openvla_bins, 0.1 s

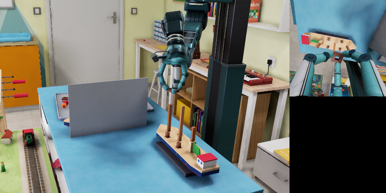R 104 -32 1133, -3 94 34, -8 -34 94, 30, tips 0 -22 152, 21 12 152, -21 12 152. Base. Camera 624, 3 -94 -34

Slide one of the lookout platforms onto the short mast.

140 138 117 127 127 128 27 128 128 128 128 128 128 128 128 128 128 128 128
